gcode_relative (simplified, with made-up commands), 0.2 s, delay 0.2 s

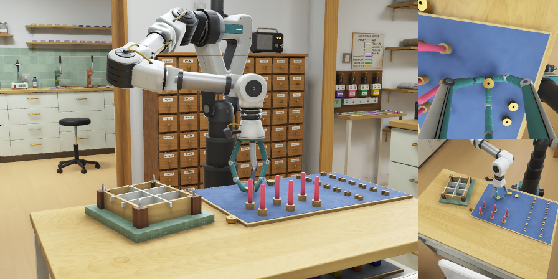R 468 -256 789, 0 0 -100, -85 53 0, 22, tips 0 -16 199, 15 9 199, -15 9 199. Base. Camera 1464 -1134 1145, -80 58 -16, 59 81 0

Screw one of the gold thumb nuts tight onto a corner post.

G91 G1 X0.3 Y-0.2 Z9.9 A0.0 B0.0 C0.0 S6.9
